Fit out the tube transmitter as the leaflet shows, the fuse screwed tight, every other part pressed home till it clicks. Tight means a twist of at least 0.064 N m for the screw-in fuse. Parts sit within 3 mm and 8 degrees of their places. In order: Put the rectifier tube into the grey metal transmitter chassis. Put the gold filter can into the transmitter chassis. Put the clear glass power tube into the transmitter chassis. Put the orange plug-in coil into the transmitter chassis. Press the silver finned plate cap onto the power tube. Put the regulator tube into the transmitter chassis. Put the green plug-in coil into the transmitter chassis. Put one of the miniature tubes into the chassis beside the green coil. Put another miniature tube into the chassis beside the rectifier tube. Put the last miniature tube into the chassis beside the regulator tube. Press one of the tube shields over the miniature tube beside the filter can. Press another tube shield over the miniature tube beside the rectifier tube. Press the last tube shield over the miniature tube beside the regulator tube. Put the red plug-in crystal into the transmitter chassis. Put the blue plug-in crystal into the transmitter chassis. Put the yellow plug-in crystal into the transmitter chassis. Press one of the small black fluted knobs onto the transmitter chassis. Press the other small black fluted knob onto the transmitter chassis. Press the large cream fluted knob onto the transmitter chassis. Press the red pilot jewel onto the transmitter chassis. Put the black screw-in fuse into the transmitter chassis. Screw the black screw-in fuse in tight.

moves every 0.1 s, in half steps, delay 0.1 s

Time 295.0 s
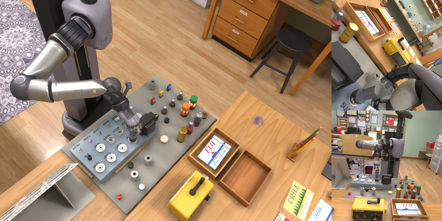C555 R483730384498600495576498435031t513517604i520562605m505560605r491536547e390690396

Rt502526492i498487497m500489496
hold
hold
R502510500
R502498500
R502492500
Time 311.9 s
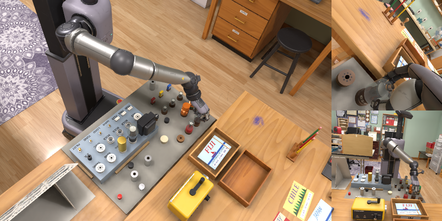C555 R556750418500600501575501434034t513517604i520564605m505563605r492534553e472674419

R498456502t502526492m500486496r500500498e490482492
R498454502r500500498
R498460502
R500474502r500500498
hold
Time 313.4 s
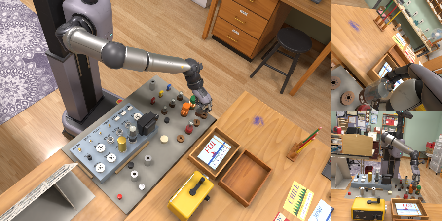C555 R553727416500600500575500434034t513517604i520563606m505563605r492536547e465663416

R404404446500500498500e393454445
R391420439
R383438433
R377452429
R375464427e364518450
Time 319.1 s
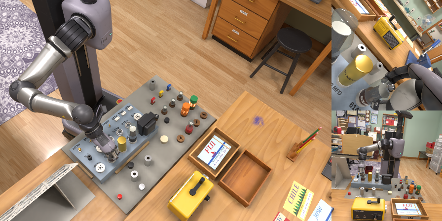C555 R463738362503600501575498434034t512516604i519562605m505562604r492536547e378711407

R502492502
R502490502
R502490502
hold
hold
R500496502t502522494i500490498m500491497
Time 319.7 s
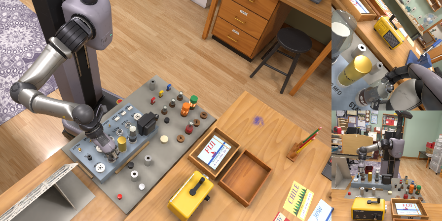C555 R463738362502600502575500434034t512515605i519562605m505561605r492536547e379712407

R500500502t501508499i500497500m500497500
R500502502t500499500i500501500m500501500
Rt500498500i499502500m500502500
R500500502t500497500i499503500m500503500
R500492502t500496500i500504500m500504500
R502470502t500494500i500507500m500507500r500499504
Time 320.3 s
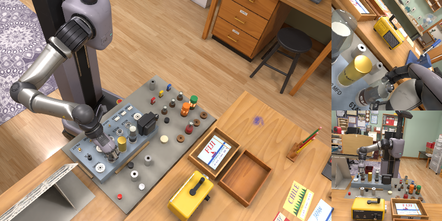C555 R463738362502600502575500434039t512513605i519565605m505564605r492536547e378712407

R504446504t500496500i501504500m501505500r500498505
R510428510r500498505
R521422519r500499504
R550430544r500500503
R579444571t500501500
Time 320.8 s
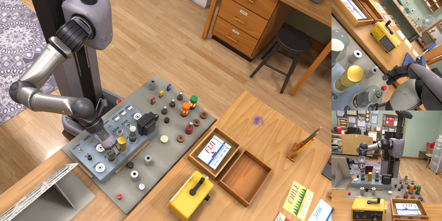C555 R464727363502600502575500434050t512508605i520570605m505570605r492533553e380708405

R604460591
R617474603498500502500r500500501
R621486607
R621494607
R621500609
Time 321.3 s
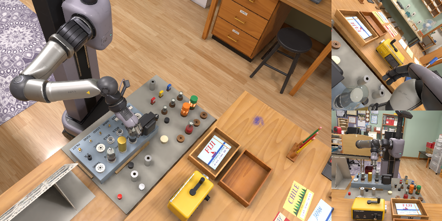C555 R485719380501600501575500434049t512508605i520570605m505570605r492534555e392687395

R621504609500500500500
R623510609
R623514611
R623520609
R621526609
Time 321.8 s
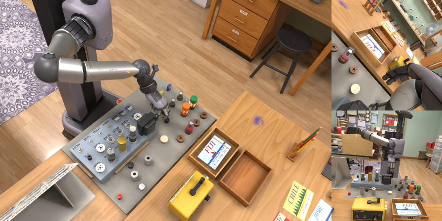C555 R510720402500600501575500434049t512508605i520570605m505570605r492534555e421660396

R619540607e653488559
R615552603498500500500e647510564
R602574592
R586590578
R558594553
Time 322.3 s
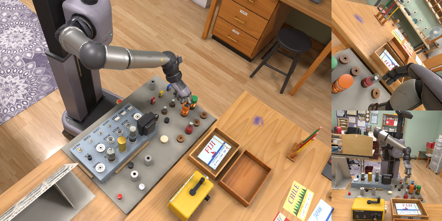C555 R534729424499600500575501434049t512508605i520570605m505570605r492534555e453657409

R535582532
R515552513
hold
R500506502
hold
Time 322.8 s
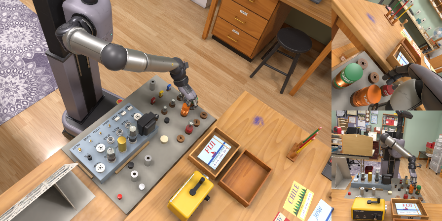C555 R542744431499600500575500434049t512508605i520570605m505570605r492534555e465664415

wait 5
R498498502
hold
hold
R498514500t500499500
R498530500t501507500i500496500m500496500r500500499e506522496
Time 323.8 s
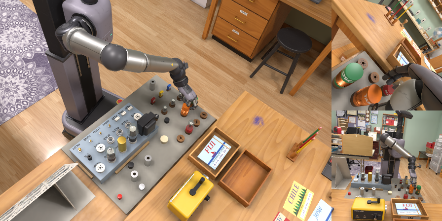C555 R542744431500600500575500434049t512508605i520570605m505570605r492534555e465664415

R498540500t500502500i500497500m500497500r500501500
R500538502t501506500i500497500m500497500r500500499
R498528502t501517497i499491499m500491498r500500498
R498518502t500504500i500495500m500495500r500500501
R498510502t499503500i500495500m500496501r500500501
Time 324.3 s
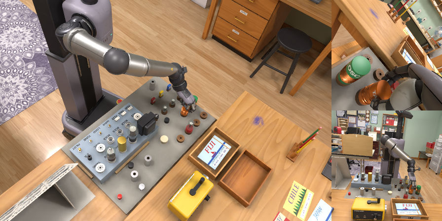C555 R542752431500600500575500434031t513519604i520563605m505562604r492534554e467669415

Rt500504499i500498500m500499500
Rt502520495i499492499m500493498r500500498
Rt504531488i499486496m499487495
Rt504532487i498484496m499486495r500500497
Rt504532487i498481495m499484495
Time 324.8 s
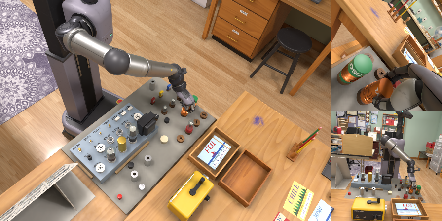C555 R542753431500600500575500434027t513522604i520562605m505561604r492534553e467669415

R500492502r500500498
R500484502r500500498
R500470502t504532486r500500498
R500458502
R500456502r500500498
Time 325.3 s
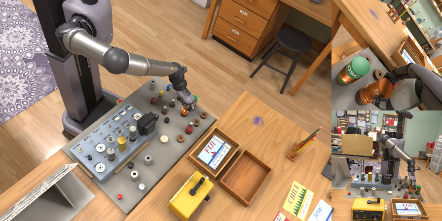C555 R542750431500600500575500434026t513522604i520562605m504560605r492534550e466668415

R500460502
R498474502
Rr500501498
hold
hold
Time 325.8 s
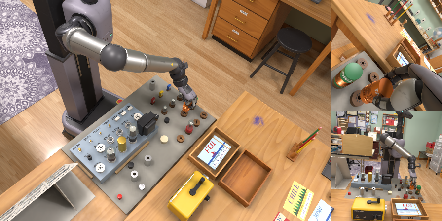C555 R542744431500600500575500434026t513522604i520562605m504560605r492535547e465664415

hold
R498474500r500501500
R496446498e480476493
R488408491e461460486
R475384481e443450479
R458372464e423446469
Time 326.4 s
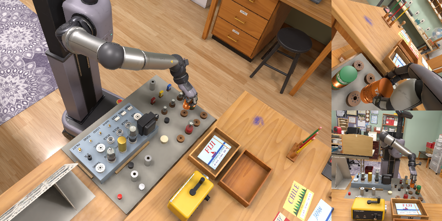C555 R541734429500600500575500434026t513522604i520562605m504560605r492536547e459659413

R442374451e406452462
R423388435
R411404424500500500500
R400424416
R396438411e366518450
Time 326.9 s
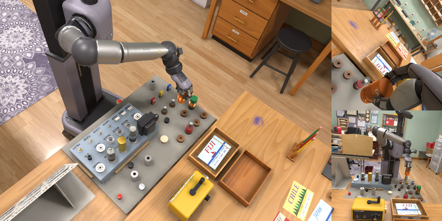C555 R527711417501600500575499434026t513522604i520562605m504560605r492536547e436651404

R390454407500500500500
R388464403
R385474401
R385480401
R385488401
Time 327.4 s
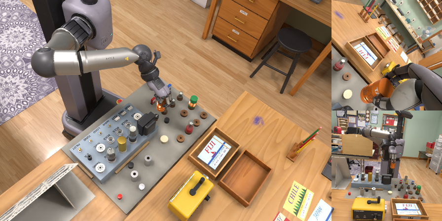C555 R506702398502600500575499434026t513522604i520562605m504560605r492536547e413659397

R387494401498500500500i497480494m501486495
R385498399
R385502399
R385508397e441610517
R385514397e449592524
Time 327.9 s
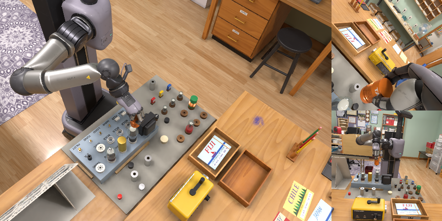C555 R482700377502600499575498434027t513522604i519562605m505560605r492536547e392683395

R385526399
R388540403
R404564418
R425586435
R454610460
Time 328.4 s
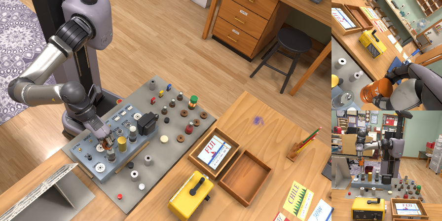C555 R459706357502600500575498434027t513522604i519562605m505560605r492536547e383701401

R475624479500500500500
R492620494e479548533
R498600500
R500568502
R500540502
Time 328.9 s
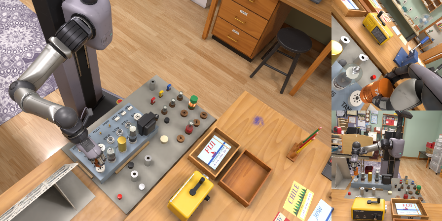C555 R453730351502600500575498434027t513522604i519562605m505560605r492536547e378712408

R502518502
R502506502
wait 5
R502498502
hold
hold
R502500502
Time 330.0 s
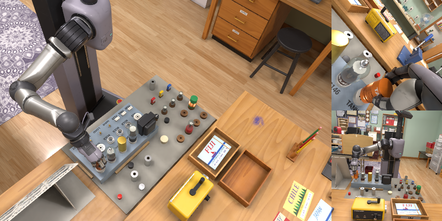C555 R453736351502600500575498434027t513522604i519562605m505560605r492536547e377713409

R502502502
R502506502
R500508502
R500510502
R500512502
hold
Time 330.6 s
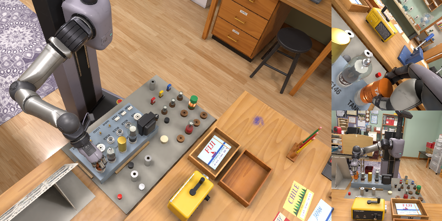C555 R453737351502600500575498434027t513522604i519562605m505560605r492536547e377713410

hold
hold
hold
R502504500
R502510500
R502518502
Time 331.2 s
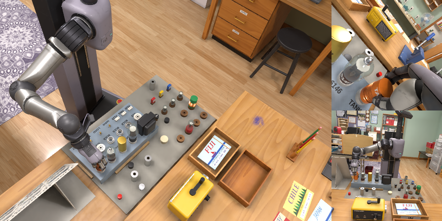C555 R453739351502600500575498434027t513522604i519562605m505560605r492536547e376713410

R500522502
R500526502
R500532502500500502500
R502534500
R502534500i499482495m499485494
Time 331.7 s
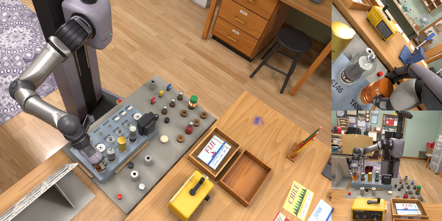C555 R453740351503600498575496434027t513522604i519562605m505560605r492536547e376714410

R500534500
hold
hold
hold
hold
R500508502e502508502
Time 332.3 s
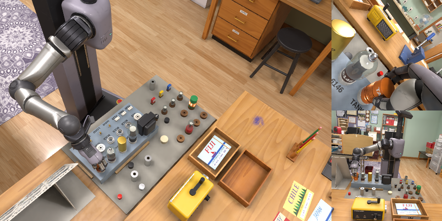C555 R453741351503600498575496434026t512521604i520561605m504559604r492536547e376714410

R500492502
R502486502
R502484502
R502484502
hold
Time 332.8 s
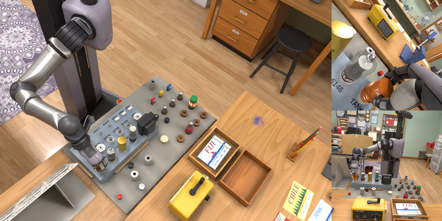C555 R453740351501600500575499434026t513521604i520561605m504558604r492536547e376714410

hold
R502494502t503526491i498487497m501490497
R502500504t501509498i499496499m500497499
R502502504t500499500i500501500m500501500
Rt500498500i500502500m499502500
R500500502t500498500i500503500m500503500
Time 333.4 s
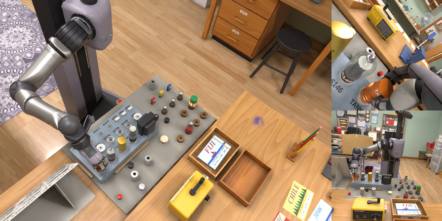C555 R453740351502600499575498434030t512519605i520562605m504560605r492536547e376714410

R500494502t500497500i500504500m500504500
R500476502t500492500i500506500m501507500r500499504
R504458500500502500500t500497500i500501500m501503500r500498505
R518452495500506500500i500498500m501500500r500498505
R540458490500512500500r500499504
